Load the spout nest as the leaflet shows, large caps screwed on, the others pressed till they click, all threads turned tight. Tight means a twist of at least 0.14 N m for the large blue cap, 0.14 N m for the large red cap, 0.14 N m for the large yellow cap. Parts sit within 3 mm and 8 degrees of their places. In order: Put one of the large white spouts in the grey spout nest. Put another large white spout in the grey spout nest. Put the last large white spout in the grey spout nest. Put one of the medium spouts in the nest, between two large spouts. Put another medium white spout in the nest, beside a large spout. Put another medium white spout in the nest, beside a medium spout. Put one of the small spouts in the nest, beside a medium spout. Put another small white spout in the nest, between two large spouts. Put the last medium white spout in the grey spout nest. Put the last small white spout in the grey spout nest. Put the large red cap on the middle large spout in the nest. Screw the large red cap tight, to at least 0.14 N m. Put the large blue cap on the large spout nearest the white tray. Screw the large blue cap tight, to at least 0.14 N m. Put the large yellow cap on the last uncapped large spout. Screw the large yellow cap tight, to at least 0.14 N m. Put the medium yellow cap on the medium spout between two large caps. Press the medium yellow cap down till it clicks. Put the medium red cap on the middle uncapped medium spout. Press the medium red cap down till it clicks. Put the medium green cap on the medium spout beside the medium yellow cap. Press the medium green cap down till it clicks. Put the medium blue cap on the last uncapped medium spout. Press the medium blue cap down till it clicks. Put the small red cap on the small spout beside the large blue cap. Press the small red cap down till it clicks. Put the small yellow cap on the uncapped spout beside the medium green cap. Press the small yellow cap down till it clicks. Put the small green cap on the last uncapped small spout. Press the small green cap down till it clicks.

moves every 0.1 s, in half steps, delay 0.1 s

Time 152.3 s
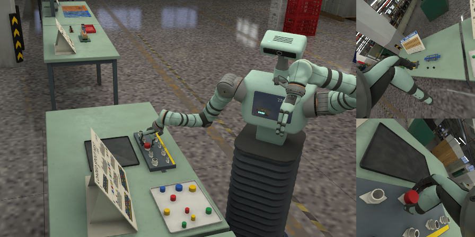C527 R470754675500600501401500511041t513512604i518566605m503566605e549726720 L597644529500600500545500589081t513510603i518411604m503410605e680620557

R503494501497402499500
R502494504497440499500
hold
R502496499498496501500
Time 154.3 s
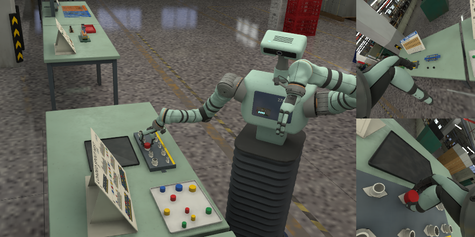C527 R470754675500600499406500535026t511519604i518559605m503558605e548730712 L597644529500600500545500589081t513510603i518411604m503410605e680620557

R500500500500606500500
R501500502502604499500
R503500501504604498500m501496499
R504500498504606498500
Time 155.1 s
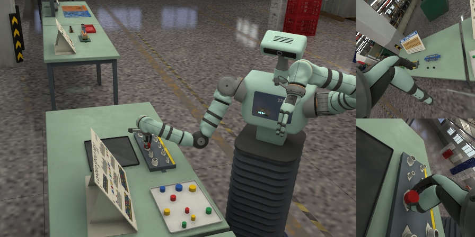C527 R470754675499600499538501593026t507520604i519557605m504558605e534725646 L597644529500600500545500589081t513510603i518411604m503410605e680620557

R504500498502568499500t511520495i498489497e446420438
R504498498502554499500
R504498498502540499500t514519495i498488497m500493498e463450479
R502498499500522500500
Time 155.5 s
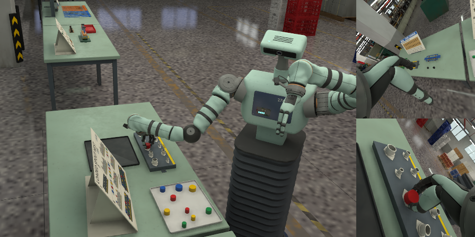C527 R470754675499600500572500569024t507521604i518559605m504556604e525711636 L597644529500600500545500589081t513510603i518411604m503410605e680620557

R501500502500508500500t514518495i499486496m500497499
hold
hold
R498500505t510514497i498489497
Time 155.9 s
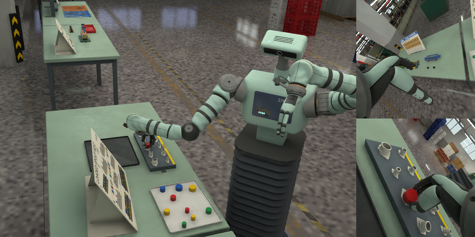C527 R471754674499600500574500567023t508522604i519559605m504555604e524710636 L598644528500600500545500589081t513510603i518411604m503410605e680620557

Rt504505499i499496499m500499500
Rt500499500i500501500m500501500e493490494
R500496504500502500500t500499500m500502500
R499484503t501498500i500502500m500502500
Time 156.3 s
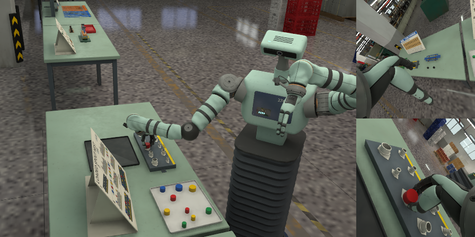C527 R470754675499600500574500567026t507520604i518560606m503556604e523708635 L597644529500600500545500589081t513510603i518411604m503410605e680620557

R499466503t502498500i500502500m500503500e490474482
R501440502t502494500i500506500m500506500e488454470
R504424500t503489501i500510500m500512501e488452472
R504434500t503491501i500508500e491460480
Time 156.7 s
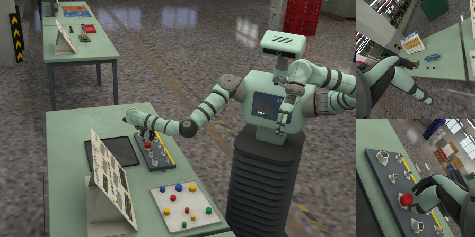C527 R470745675499600500575500567034t509516604i518564606m503561604e522703631 L597644529500600500545500589081t513510603i518411604m503410605e680620557

R503456501t503494501m500507501e491470484
R503478501i499501500e494482492
R503492501
Rm500501500
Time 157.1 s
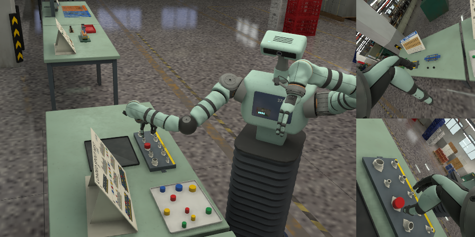C527 R470737675499600500575500567049t512508605i518571606m503570605e520696628 L597644529500600500545500589081t513510603i518411604m503410605e680620557

Rt501500500
R501496502
R498494505499500503500
R486488514500496511500
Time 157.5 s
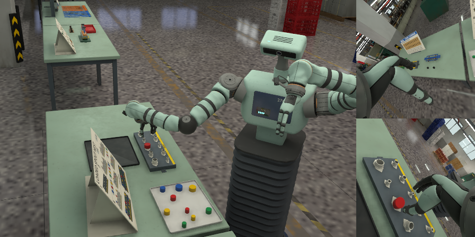C527 R470737675499600500575501567050t512508605i518571606m503570605e520696628 L597644529500600500545500589081t513510603i518411604m503410605e680620557

R470476526500490522500e498526520
R454462535501482532500e499540533
R439448534502470540500e498548542
R428430524506454545500e500554552
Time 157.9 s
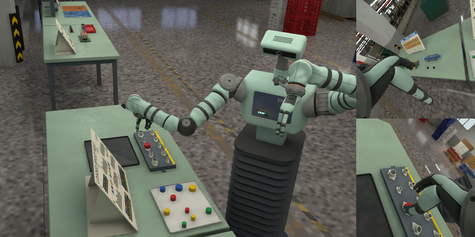C527 R458729682477597500562515577050t513508605i517571606m503571605e520704635 L597644529500600500545500589081t513510603i518411604m503410605e680620557

R421416498512438549500e505560563
R427410459518420547500e509564574
R442416414525400539500e515566583
R470434367532382530500e517560588
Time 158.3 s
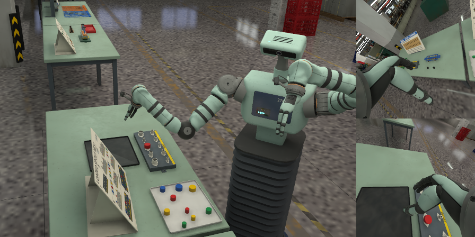C527 R441711673450586489502514599050t513508605i517571606m503571605e521717650 L597644529500600500545500589081t513510603i518411604m503410605e680620557

R510458327538362519500e518550594
R556486303549348508500e512536595
R602520303556344500500e508524592
R643558329558348493500e508516586
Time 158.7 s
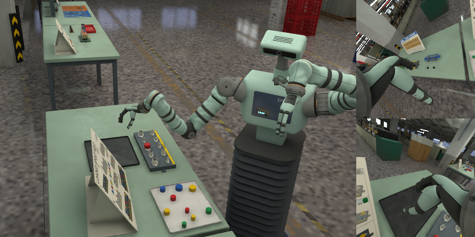C527 R451708631467591474412481544050t513508605i517571606m503571605e524725670 L597644529500600500545500589081t513510603i518411604m503410605e680620557

R669584370555360486500e507510579
R673592416547380482500e507506569
R655584457538402482500e508502555
R623564483527426482500e506500541
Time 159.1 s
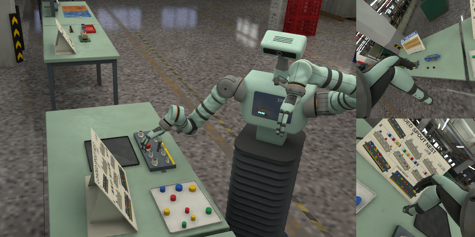C527 R484726612492599492409489460050t513508605i517571606m503571605e526727682 L597644529500600500545500589081t513510603i518411604m503410605e680620557

R580538495515452485500e502498525
R535516501505478491500
hold
hold
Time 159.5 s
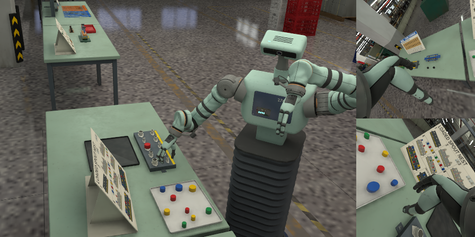C527 R498734610500600501425501434050t513508605i517571606m503571605e527727689 L597644529500600500545500589081t513510603i518411604m503410605e680620557

R503496501500500500500
hold
B496497507
B488489522
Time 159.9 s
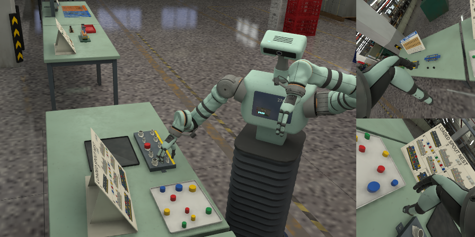C527 R499734610500600501425501433050t513508605i517571606m503571605e526727689 L598645528500600500544500590081t513510603i518411604m503410605e680620559

B479480538
B472473551
B468469558
B468469557
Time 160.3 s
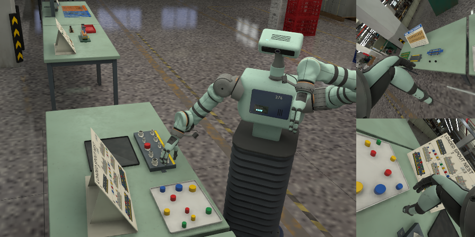C527 R502733607500600501436501423050t513508605i517571606m503571605e518727689 L613644542500600500530500595081t513510603i518411604m503410605e690620583

B473474548
B481482535
B491491517
hold
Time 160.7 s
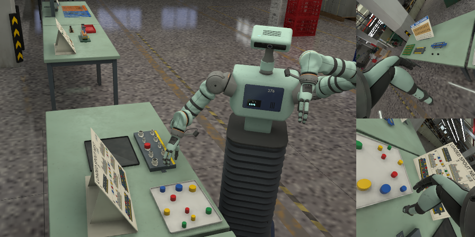C527 R504734606501600501445501417050t513508605i517571606m503571605e512727687 L620643553500600499520500598081t513510603i518411604m503410605e694620601

hold
hold
hold
hold
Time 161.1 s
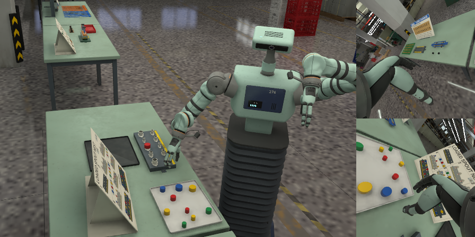C527 R505734604500600501445501417050t513508605i517571606m503571605e512727688 L622644551500600500520500598081t513510603i518411604m503410605e693620600

hold
hold
hold
hold
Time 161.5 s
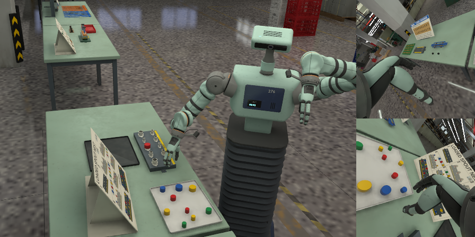C527 R504734605500600501444501417050t513508605i517571606m503571605e512727688 L621644551500600500520500598081t513510603i518411604m503410605e693620600

R508504494t500498500i500502500m500502500
R514516488t500495500i500505500m500505500
R524534475
R534550462498500501500
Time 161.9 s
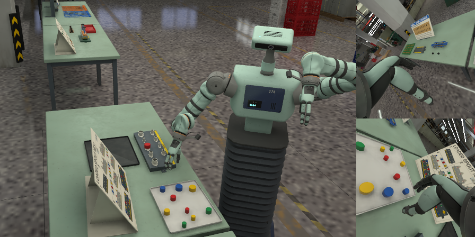C527 R507738601500600501444501417057t512505605i518574606m503574605e514728686 L621644552500600500520500598081t513510603i518411604m503410605e693620600

R537560459
R531562465
R519550479
R510530494
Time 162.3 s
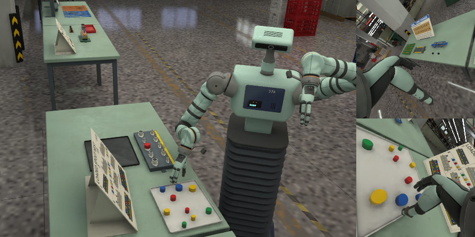C527 R513752593500600501444501417059t512503605i518575606m503575605e518731683 L621644551500600500520500598081t513510603i518411604m503410605e693620600

R504514500
R501502502
hold
hold
hold
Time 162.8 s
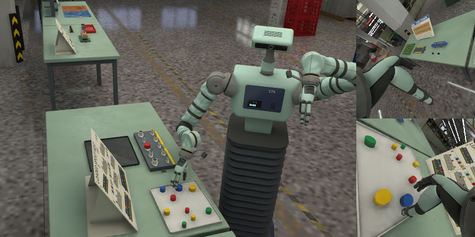C527 R514754593500600501445500417059t512503605i518575606m503575605e519731683 L621644551500600500520500598081t513510603i518411604m503410605e693620600

hold
hold
R499496503
hold
hold
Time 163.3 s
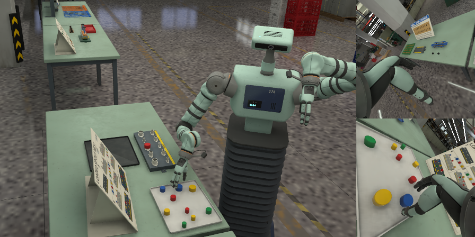C527 R513754593500600500445500417059t512503605i518575606m503575605e519731683 L621644551500600500520500598081t513510603i518411604m503410605e693620600

hold
R501510502498500501500t500503500i500496500m500495500
R501522502
R502526504498500501500t500503500m500495500
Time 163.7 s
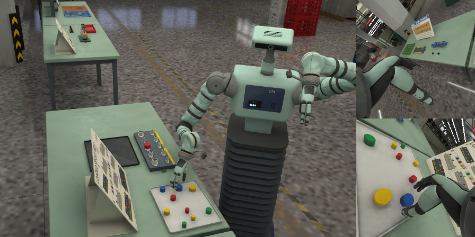C527 R513756593500600500444500417055t513505605i517573606m503572605e519731685 L621644551500600500520500598081t513510603i518411604m503410605e693620600

R502522504t500503500i500496500m500495500
R501512502t500503500i500496500m500495500
Rt500503500i500496500m500495500
Rt500503500i500496500m500495500
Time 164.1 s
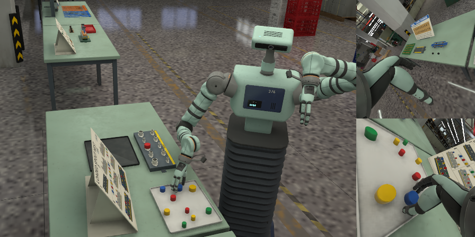C527 R513760593499600499444499417048t513508605i517569606m503567605e519731686 L621644551500600500520500598081t513510603i518411604m503410605e693620600

Rt500503500i500495500m500495500
Rt500504500i500495500m500495500
Rt500504500i500494500m500495500
Rt500504500i500494500m500495500
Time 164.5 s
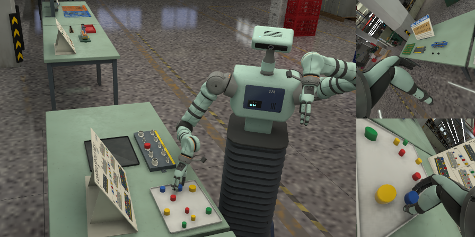C527 R513760593499600499444499417037t513512605i517563606m503560605e519731686 L621644551500600500520500598081t513510603i518411604m503410605e693620600

Rt500505500i500494500m500495500
Rt500505500i500494500m500495500
Rt500505500i500494500m500495500
Rt500502499i500498499m500499499
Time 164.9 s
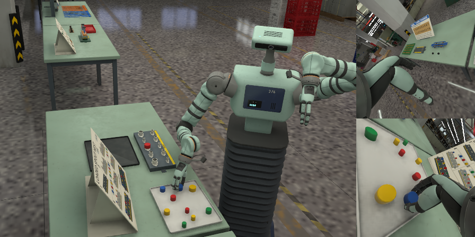C527 R513760593499600499444499417029t513515605i517557606m503557606e519731686 L621644551500600500520500598081t513510603i518411604m503410605e693620600

R501494502t500508499i500496499m500498499
R501484502t501514497i500493497m500497498
R500468504501498502500t501516497i500491498m500495499
R492444516501490502500
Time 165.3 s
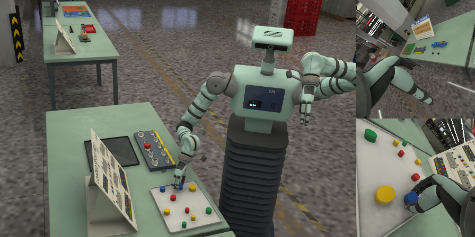C527 R513757593499600499445499417027t513516605i518556605m503556605e519731685 L621644551500600500520500598081t513510603i518411604m503410605e693620600

R479430533500478500500t501515497i500490498m500494498e455472523
R458446561500458500500e431450568
R443470587502438499500e426430607
R437486598501430497500e438420617
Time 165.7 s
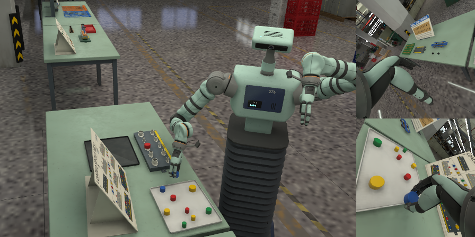C527 R505746606499600500473499404027t513516605i518555606m503556605e506721700 L621644551500600500520500598081t513510603i518411604m503410605e693620600

R434494597499428498500e457420605
R434496595500430500500e473428585
R435496594500432500500e482442562
R441500586500436500500e490460539
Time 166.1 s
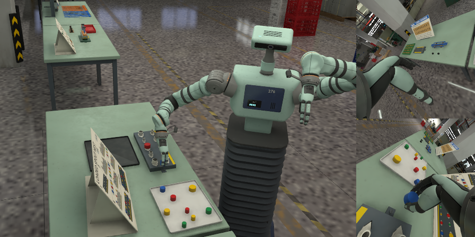C527 R491746627499600499526499404027t513516605i519555606m503556605e500706720 L621644552500600500520500598081t513510603i518411604m503410605e693620600

R448502574500444500500e493474520
R464506554500462500500e494484507
R479510533502478499500
R492504516502490499500
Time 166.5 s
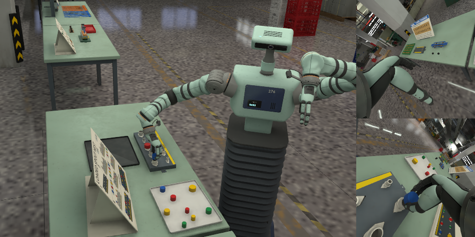C527 R483748639500600499555499416027t513516605i519555606m503556605e499702723 L621644551500600500520500598081t513510603i518411604m503410605e693620600

hold
hold
R503498501
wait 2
R504502498501500502500
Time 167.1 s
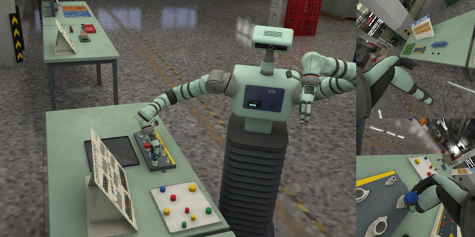C527 R482748640500600499555499417027t513516605i519555606m503556605e499702723 L621644551500600500520500598081t513510603i518411604m503410605e693620600

R507508495
R507512497501500502500
R504512500
R503512501
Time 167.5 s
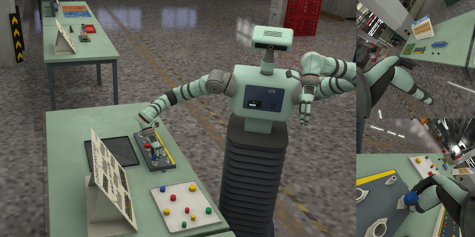C527 R483751639499600500556500417027t513516605i519555606m503556605e500704722 L621644551500600500520500598081t513510603i518411604m503410605e693620600

R501512502
hold
hold
R501500502500542500500t502517496i498490496m501494498
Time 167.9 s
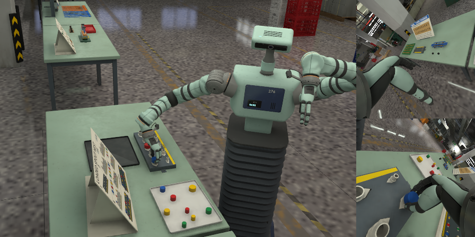C527 R483753639499600500555500417026t513516605i519555606m503556605e500705721 L621644551500600500520500598081t513510603i518411604m503410605e693620600

R500502500500584500500t502518496i498489496e537520543
R500504500500596500500e547528539
R500504500500598500500e550538527
R500504500500598500500e556552509
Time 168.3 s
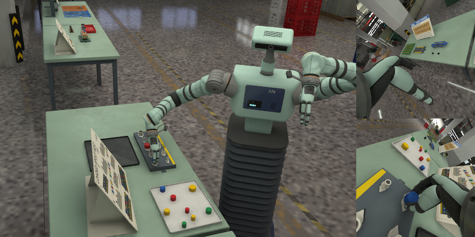C527 R483753638500600501500501400026t513516605i517555605m504556605e509710729 L621644552500600500520500598081t513510603i518411604m503410605e693620600

R498504501498598501500
R498504501499598503500e565576468
R499504503501600502500
R499504503500600500500
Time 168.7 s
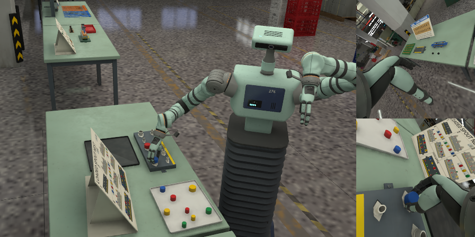C527 R482753638500600501432500427026t512516605i517555605m504556605e522725722 L621644551500600500520500598081t513510603i518411604m503410605e693621600

R499502503500594500500
R501502502501558502500
R503502501501520502500
hold
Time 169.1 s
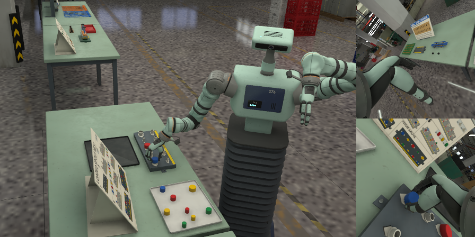C527 R482753638500600500404500472026t512516605i517555605m504556605e531735710 L621644551500600500520500598081t513510603i518411604m503410605e693620600

hold
Rt502514498i500492498m500495499
R501502502t501505499i500497499m500498499
Rt500499500i500501500m500501500
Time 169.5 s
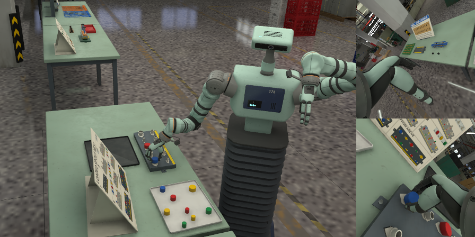C527 R482753638500600500404500473027t512516605i517555605m504556605e531735709 L621644552500600500520500598081t513510603i518411604m503410605e693620600

R501502502500492500500t500499500i500501500
R503500501500454500500t500498500i500502500m500502500
R503496503500414500500t500498500i500502500m500502500
R504494505500394500500t500495500i500508500m500508500e426414587
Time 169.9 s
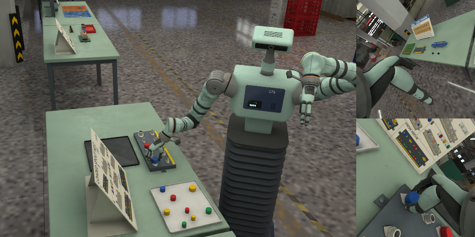C527 R482754638499600501413500450031t512514605i517557605m504558605e524727720 L621644551500600500520500598081t513510603i518411604m503410605e693620600

R504494505499390498500t500495500i500508500m500508500
R503494503499390498500t500498500e426410540
R503494501499392498500t500501500
R501494502499392498500e440440486
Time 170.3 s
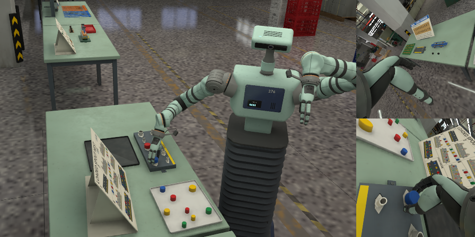C527 R483754639499600502479502402043t512510605i517565605m504566605e508708730 L621644552500600500520500598081t513510603i518411604m503410605e693621600

R501494502498392496500t500502500i501501500
R502494504498390496500e451474445
R502494504497390499500
R503492501499390498500
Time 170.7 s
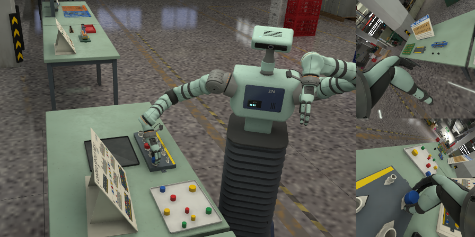C527 R483754639499600501558501419042t512512605i518566605m504566605e497702719 L621644551500600500520500598081t513510603i518411604m503410605e693620600

R501492502502390499500
R501494502500390500500
R501494502500392500500
R501494502502392499500e482488416
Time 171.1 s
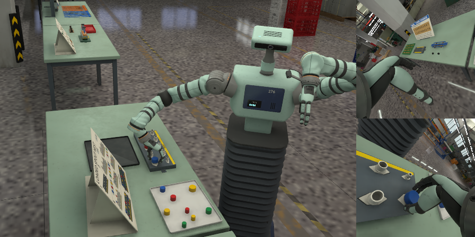C527 R483754639499600499599500489042t512512605i518566605m504566605e489697701 L621644551500600500520500598081t513510603i518411604m503410605e693620600

R501494502502390499500
R500494500501390502500
R499494498501390502500e488468444
R500494500501390502500e482452453
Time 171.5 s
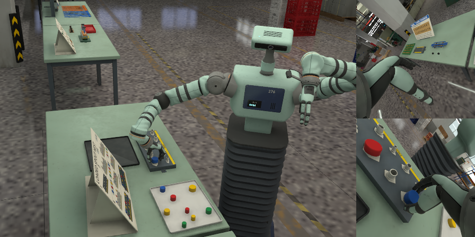C527 R482754639500600499575501566042t512512605i518566605m504566605e486693687 L621644551500600500520500598081t513510603i518411604m503410605e693620600

R501494502501400502500e486454467
R503494501500440500500
R501494502500480500500
hold
